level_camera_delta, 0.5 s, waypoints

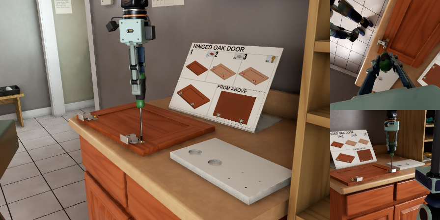R -80 188 861, 0 100 -3, 23 3 97, 31. Base. Camera 378, -1 29 96, 100 3 0

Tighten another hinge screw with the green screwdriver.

R495475504501421503491 B500500500
